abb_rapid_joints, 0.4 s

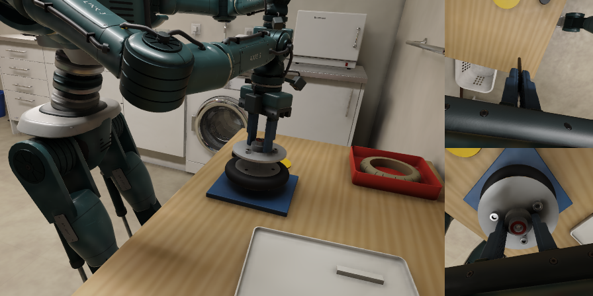R joints 66 24 -75 95 69 -97 16, 450 -71 118, -1 -1 -100, 78 -63 0, 39. L joints 86 54 -80 108 -89 97 138, 440 237 235, 0 -1 -100, -99 10 0, 5. Torso joints 438. Base. Camera 477 -728 371, -15 91 -38, 98 19 6
T_ROB_R: MoveAbsJ [66.1,24.2,-75.1,95.4,68.9,-96.8,16.1], vmax, fine, tool0;
T_ROB_R: g_MoveTo 38.9;
T_ROB_L: MoveAbsJ [86.2,53.9,-79.8,107.9,-89.5,97.1,138.1], vmax, fine, tool0;
T_ROB_L: g_MoveTo 5.3;
Set_torso [438.3];
Set_base [0.0,0.0,0.0];

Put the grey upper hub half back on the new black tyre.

T_ROB_R: MoveAbsJ [63.8,24.0,-76.4,93.8,66.5,-94.1,15.1], vmax, fine, tool0;
T_ROB_R: g_MoveTo 29.0;
T_ROB_L: g_MoveTo 0.0;
